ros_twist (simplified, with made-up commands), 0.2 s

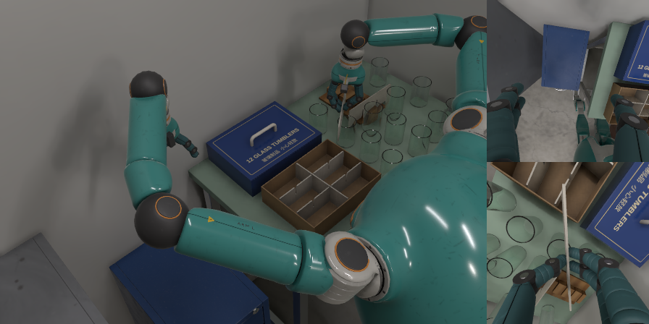R 462 -289 955, 7 4 -100, 85 52 8, 0, tips 0 -8 145, 12 6 146, -12 6 146. L 540 254 1075, 0 0 -100, 0 -100 0, 126, tips 0 75 145, 12 -74 147, -12 -74 147. Base. Camera -235 689 1968, 53 -45 -72, -70 -70 -8

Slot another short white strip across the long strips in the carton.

right_twist: {linear: {x: -0.057, y: 0.188, z: 0.001}, angular: {x: -0.02, y: -0.03, z: 0.70}}
right_gripper: {position: 0.000}
right_thumb: {thumb_x: 0.000, thumb_y: 0.000, thumb_z: 0.000}
right_index: {index_x: 0.000, index_y: 0.000, index_z: 0.000}
right_middle: {middle_x: 0.000, middle_y: 0.000, middle_z: 0.000}
left_twist: {linear: {x: 0.000, y: 0.000, z: 0.000}, angular: {x: 0.00, y: 0.00, z: 0.00}}
left_gripper: {position: 0.126}
left_thumb: {thumb_x: 0.000, thumb_y: 0.000, thumb_z: 0.000}
left_index: {index_x: 0.000, index_y: 0.000, index_z: 0.000}
left_middle: {middle_x: 0.000, middle_y: 0.000, middle_z: 0.000}
cmd_vel: {linear: {x: 0.000, y: 0.000}, angular: {z: 0.00}}
